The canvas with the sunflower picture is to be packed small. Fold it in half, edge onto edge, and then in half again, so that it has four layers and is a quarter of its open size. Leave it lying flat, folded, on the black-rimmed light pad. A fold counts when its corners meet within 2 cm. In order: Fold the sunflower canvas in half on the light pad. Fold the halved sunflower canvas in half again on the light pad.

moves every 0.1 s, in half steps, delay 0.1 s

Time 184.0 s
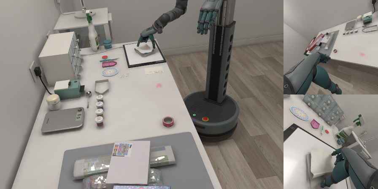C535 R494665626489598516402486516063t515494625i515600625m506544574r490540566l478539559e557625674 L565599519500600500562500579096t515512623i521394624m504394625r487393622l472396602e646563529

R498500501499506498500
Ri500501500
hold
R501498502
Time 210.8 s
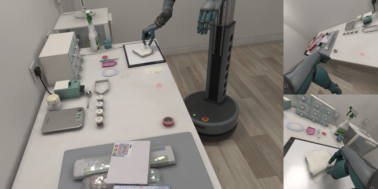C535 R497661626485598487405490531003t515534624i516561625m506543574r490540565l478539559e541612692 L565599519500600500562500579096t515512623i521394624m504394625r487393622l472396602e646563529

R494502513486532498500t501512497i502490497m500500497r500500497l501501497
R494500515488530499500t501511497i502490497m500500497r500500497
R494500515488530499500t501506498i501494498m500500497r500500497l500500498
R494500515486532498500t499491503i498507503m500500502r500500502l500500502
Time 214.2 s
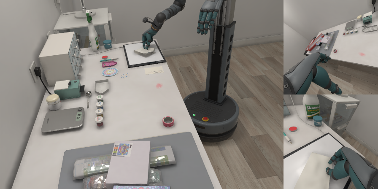C535 R494670632480592468446517582004t515533624i516560625m506543574r490540566l478539559e555621683 L565599519500600500562500579096t515512623i521394624m504394625r487393622l472396602e646563529

R507504496514494510500t500497501i499505501
R505504495510496507500t500496501i499505501e493502494
R505504495507496504500t500493501i499508501
R505504495504496501500i500506501
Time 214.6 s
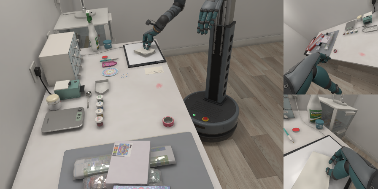C535 R494670631475594476442505581006t515532624i515562625m506544574r490540566l478539559e554622682 L565599519500600500562500579096t515512623i521394624m504394625r487393622l472396602e646563529

R507504498502496501500t500489500i500511500
R507504498502496501500t499492500i500508500
R505504497t498488500i499512500
R505502497500498500500
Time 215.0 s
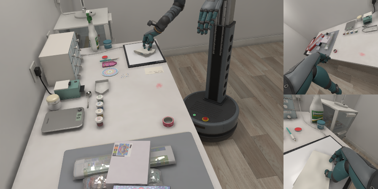C535 R495670630474594476439503579016t516524624i516568625m506544574r490540566l478539559e554622681 L565599519500600500562500579096t515512623i521394624m504394625r487393622l472396602e646563529

R505502497500498500500t499489500i499513500
R505504497500498500500t499489500i499513500
R507504498500498500500t499486500i499515500
R507502498t499485500i499514500
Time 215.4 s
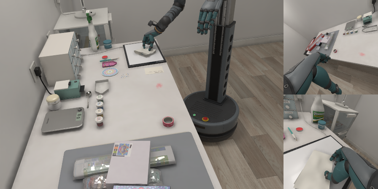C535 R496670629474594476438503579024t515520623i515576624m506543574r490540566l478539559e554622681 L565599519500600500562500579096t515512623i521394624m504394625r487393622l472396602e646563529

R507502496501498498500t499483500i499514500
R505502497502498501500t499488500i499511500
Rt500495501i500504501
Rt501513500i501488500m500500499r500500499l501501499
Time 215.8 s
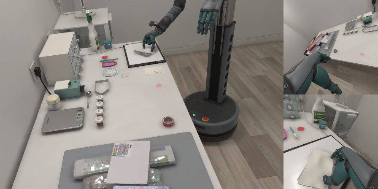C535 R497670628474594477437502578043t515506624i515586625m506543574r490540566l478539559e555622681 L565599519500600500562500579096t515512623i521394624m504394625r487393622l472396602e646563529

Rt501526498i502475498m500500497r500500497l501500497
Rt502534494i503467494
Rm500500497r500500497l501500497
Rt501513497i501489497m500500497r500500497l501500497
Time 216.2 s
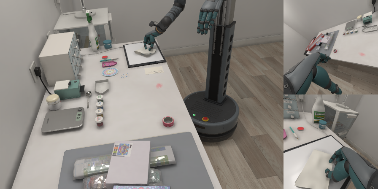C535 R497671629474594477437502578002t516533621i517559622m506544571r490540563l479539557e555622681 L565599519500600500562500579096t515512623i521394624m504394625r487393622l472396602e646563529

R502500501t498482504i497519505m500500502r500500502l500500502
Rt498474505i497526505m500499503r500501504l500500502
Ri498523504
Rt499486501i499517501m500500502r500500502l500500502
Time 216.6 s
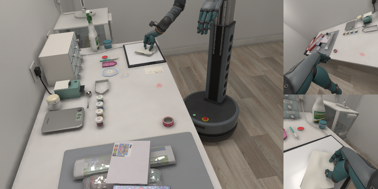C535 R497671628474594477437502578020t515521624i515571625m507543573r491540565l479539558e555622681 L565599519500600500562500579096t515512623i521394624m504394625r487393622l472396602e646563529

Rt500492500i500512500
Rt500494500i499510500
hold
hold
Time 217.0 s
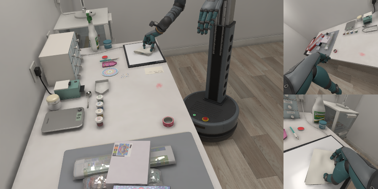C535 R497671628474594477437502578035t515513624i515582625m507543574r491540566l479539559e555622681 L565599519500600500562500579096t515512623i521394624m504394625r487393622l472396602e646563529

hold
Rt500500501i500501500
R501500502
R501496502t500501500i499500500
R501488502t499502500i499499501
R499480502i500498500
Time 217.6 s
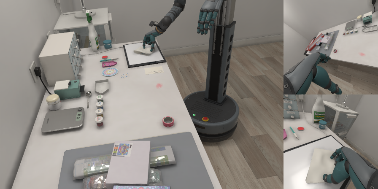C535 R497670628474594477437502578037t515511625i515584625m507543574r491540566l479539559e555622681 L565599519500600500562500579096t515512623i521394624m504394625r487393622l472396602e646563529

R499474502t500502500i501496500
R501466502
R501464502i500498500e487498501
R500480500
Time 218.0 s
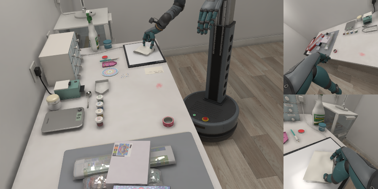C535 R497664629474594477437502578034t515513625i515581626m507543574r491540566l479539559e554622681 L565599519500600500562500579096t515512623i521394624m504394625r487393622l472396602e646563529

R500494500
hold
hold
R506500500500496494500t500503500i500496500
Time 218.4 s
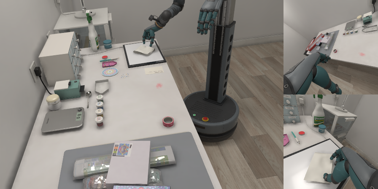C535 R497662628474594477437502578033t515514625i515580626m507543574r491540566l479539559e553622681 L565599519500600500562500579096t515512623i521394624m504394625r487393622l472396602e646563529

R511498499501492490500
R510498501501490490500t501513498i502487498m500500498r499500498l500500499
R510500501501488490500t500503500i500496500m500501500r499500500l500500501
R510502501497484487500t500504500i500496500m500500501l500500501
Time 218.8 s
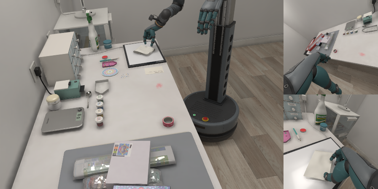C535 R499662628481595476434506575025t515518624i515574625m507543574r490540566l479539559e552621682 L565599519500600500562500579096t515512623i521394624m504394625r487393622l472396602e646563529

R508504500496484484500t499502501i499498501r500500501l500500501
R506506502495488482500i500496500
R504510501495492482500t500505500i500495500
R503514503496498486500t500503499
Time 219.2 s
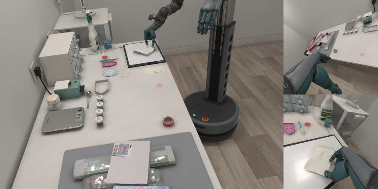C535 R501663628495596472427516567018t515523625i515569625m507543574r490540566l478539560e551619685 L565599519500600500562500579096t515512623i521394624m504394625r487393622l472396602e646563529

R501516502496502493500t501512497i501489497m500500498r500500498l501500498
R503516505497500497500t500503499i500498499m500501500r500501500l501500500
R505516505t501508498i501492498m500500498r500500498l500500499
R503516503501496502500t499496502i499505502m500500501r500500501l500500501
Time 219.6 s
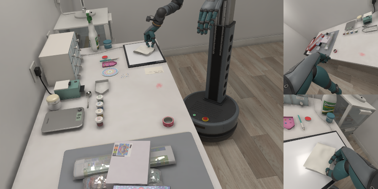C535 R502666628503595470428523566005t516532623i516561624m507543573r490540565l479539559e552619686 L565599519500600500562500579096t515512623i521394624m504394625r487393622l472396602e646563529

R503516503505494505500t500501500i500499500
R505514504511492513500t499495502i499506502
R506512500517492521500i499505501e497504495
R505508497517496521500i499506501
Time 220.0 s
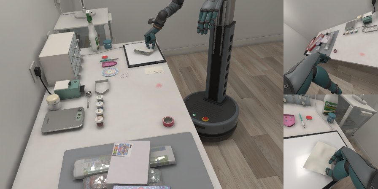C535 R502670629499596474424516563006t515531624i516562625m507543574r490540566l479539560e553619686 L565599519500600500562500579096t515512623i521394624m504394625r487393622l472396602e646563529

R504504499516498519500t500499500i499506501
R504502501509498511500t500499500
Ri499505501
R499502502
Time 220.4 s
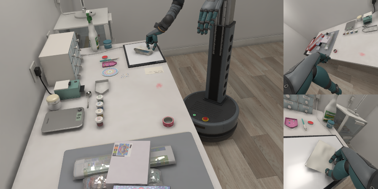C535 R503671629486598484421499562011t515529624i515566626m507543574r490540566l479539560e553620684 L565599519500600500562500579096t515512623i521394624m504394625r487393622l472396602e646563529

Rt500498500
hold
hold
R503502505490500506500
R504502507482498514500t500498500
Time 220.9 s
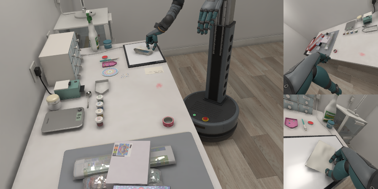C535 R503671629486597483421499562011t515528624i515566626m507543574r490540566l479539560e553620684 L565599519500600500562500579096t515512623i521394624m504394625r487393622l472396602e646563529

R506502508477498516500
R504504507477498516500i500502500
R504504507477498516500
R504504507479498515500t500501500
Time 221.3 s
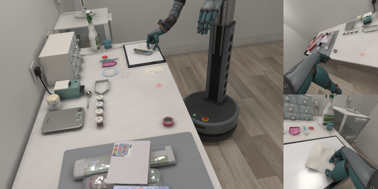C535 R503671629475591467420500560013t515527624i515567625m507543574r490540566l479539560e558617692 L565599519500600500562500579096t515512623i521394624m504394625r487393622l472396602e646563529

R503504505487500509500i499500500e506488514
R501502502t500505499i501494499m500500499r500500499l500500499
R499496502498500499500t500510498i501489497m500500497r500500497l501500497
R499490502t501512497i502487496
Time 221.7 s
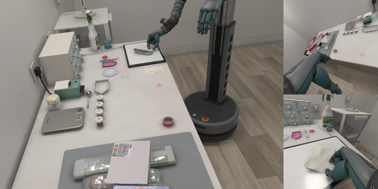C535 R503671630470586460420500560009t516529624i515564625m507543574r490540566l479539559e560614695 L565599519500600500562500579096t515512623i521394624m504394625r487393622l472396602e646563529

R500482500t500503499i500497499m500500497r500500497l501501497
R499474496t499492502i499509503m499500502r500500502l500500502
R495464495r500500502l500500502
R494460492i499507502
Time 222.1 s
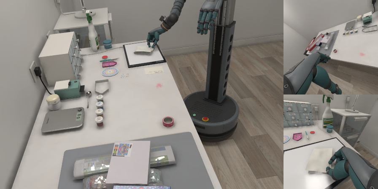C535 R503666629470586459420501560005t515532623i516562625m506543572r490540564l479539558e560613696 L565599519500600500562500579096t515512623i521394624m504394625r487393622l472396602e646563529

R497474495m500500501r500500501l500500501
Rr500500501l500500501
R502498501
hold
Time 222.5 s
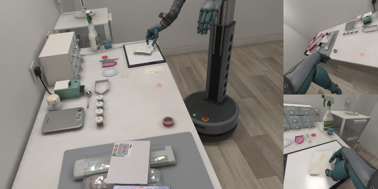C535 R502662628470586459420501560012t515528624i515566626m506543574r490540566l479539559e559613696 L565599519500600500562500579096t515512623i521394624m504394625r487393622l472396602e646563529

hold
hold
R499500502507486504500t500503500i500496500
R498498499512472508500t500504499i500496499
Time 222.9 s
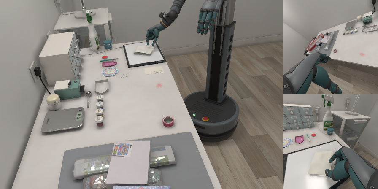C535 R502661628471586459419500559012t515527624i515566626m506543574r490540566l479539559e559613696 L565599519500600500562500579096t515512623i521394624m504394625r487393622l472396602e646563529

R498496499514468508500t501513497i501488497m500500498r500500498l500500499e466474524
R498496499514468508500t500503500i500498500m500500501r500501500l501500500
R498498499514468508500t501507498i501492498m500500499r500500499l500500499
R498498499514468508500t499496501i499504501m500500501r500500501l500500501
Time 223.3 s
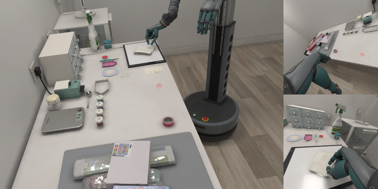C535 R502661628474589463408489537000t515535623i516558625m506543574r490540565l479539559e553608700 L565599519500600500562500579096t515512623i521394624m504394625r487393622l472396602e646563529

R498498499514468508500t500502499i500497499
R498498499514468510500t499496502i499505502e465470515
R500498500514468510500t500498501
R500498500514468508500
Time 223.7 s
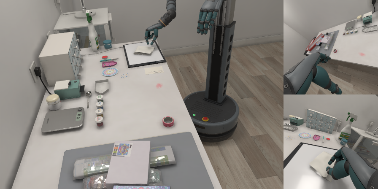C535 R501661627477591467403479511001t515534624i516559625m506543574r490540566l478539560e546602704 L565599519500600500562500579096t515512623i521394624m504394625r487393622l472396602e646563529

R498498499514468508500i500501500
R498498499514468508500
R498500499514468508500
R498500499514470508500e462470502
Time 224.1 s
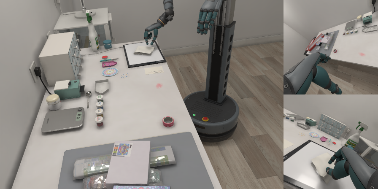C535 R501661627479594472405474484003t515533624i516560625m506543574r490540566l478539560e539595706 L565599519500600500562500579096t515512623i521394624m504394625r487393622l472396602e646563529

R498498499514470508500
R501500498514468508500
R501500498512468510500
R500500500512468510500
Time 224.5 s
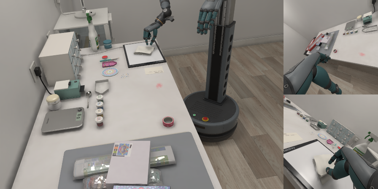C535 R500661627479595477414471459003t515533624i516560625m506543574r490540566l478539560e531588706 L565599519500600500562500579096t515512623i521394624m504394625r487393622l472396602e646563529

R500500500514468508500
R501502498514468508500e463470485
R501502498514468508500
R498500499514468508500
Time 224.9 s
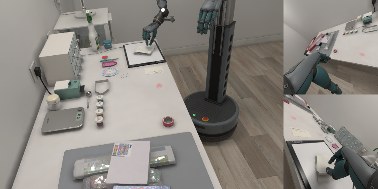C535 R500662627478596481429471436003t515533624i516560625m506543574r490540566l478539560e525582704 L564599519500600500562500579096t515512623i521394624m504394625r487393622l472396602e646563529

R500500500514468508500
R501502498512472510500
R502508501501484511500
R503514505491494510500
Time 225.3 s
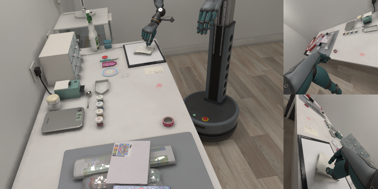C535 R499662626474595485447473419003t515533624i516560625m506543574r490540566l478539560e519576701 L564599519500600500562500579096t515512623i521394624m504394625r487393622l472396602e646563529

R504518507
R504518507
R503516505498500501500
R505516505
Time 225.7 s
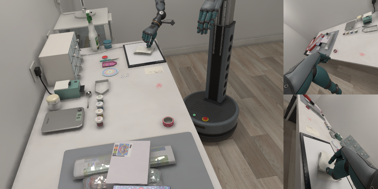C535 R499666627472594481449468420003t515533624i516560625m506543574r490540566l478539560e525582705 L565599519500600500562500579096t515512623i521394624m504394625r487393622l472396602e646563529

R505516505503502497500
R503514505508500494500
R500508500518500488500
R497506495528500483500
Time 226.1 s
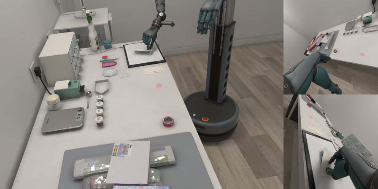C535 R500670628475595485448473419003t515534624i516560625m506543574r490540566l478539560e526584704 L565599519500600500562500579096t515512623i521394624m504394625r487393622l472396602e646563529

R497506495530498481500t500498501
R498504499528498481500
R499502502518500488500
hold
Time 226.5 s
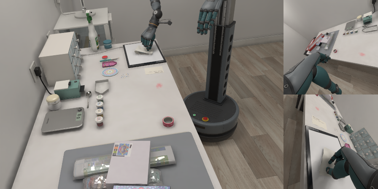C535 R499670628487599505447498415003t515534624i516560625m506543574r490540566l478539560e515578697 L564599519500600500562500579096t515512623i521394624m504394625r487393622l472396602e646563529

hold
R503502503500500500500t501497501
Ri500501500
hold
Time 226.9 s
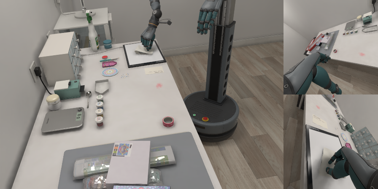C535 R499671628488599506447499415003t515534624i516560625m506543574r490540566l478539560e514578696 L565599519500600500562500579096t515512623i521394624m504394625r487393622l472396602e646563529

R504502501i499502500
R506502502500508500500
R510502503500516500500
R514502502500522500500t501496500
R514502502500526500500i499502501
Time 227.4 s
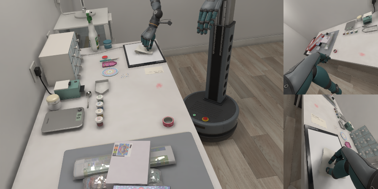C535 R500671628488599507442499418003t515534625i516560625m506543574r490540566l478539560e515580696 L564599519500600500562500579096t515512623i521394624m504394625r487393622l472396602e646563529

R516502502498528499500
R516500502498532499500
R516500502500534500500
R516502500500534500500
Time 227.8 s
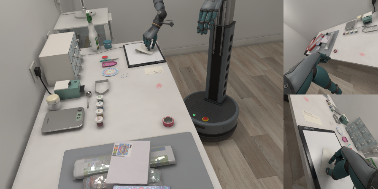C535 R503671628490599509426499432006t515531624i515562626m506543574r490540566l478539560e519586697 L565599519500600500562500579096t515512623i521394624m504394625r487393622l472396602e646563529

R516502500500536500500
R516502500500536500500t500500501e524546490
R514502502500536500500i500499499
R514502502500536500500t500501500
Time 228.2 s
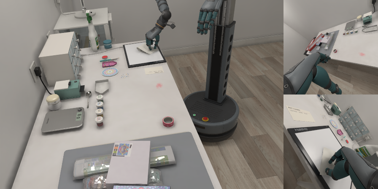C535 R506670629493599512411499454007t515531624i515563626m506543574r490540566l478539560e524595696 L565599519500600500562500579096t515512623i521394624m504394625r487393622l472396602e646563529

R515502500500534500500i500499499
R515502500500532500500
R512502501500530500500i500498500
R510500501498528501500t501504499i500496499
